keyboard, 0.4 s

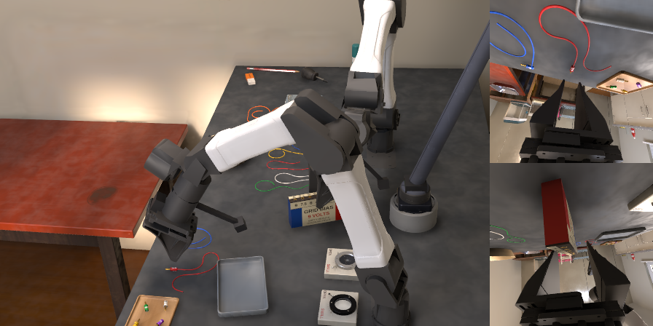R 93 877 1220, -70 70 -13, 20 1 -98, 52. L -204 896 1083, -53 85 1, -2 0 -100, 24. Camera 1764, -4 54 84, 100 7 0

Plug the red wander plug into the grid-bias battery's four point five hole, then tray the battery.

R> d7 f22 w2 k1
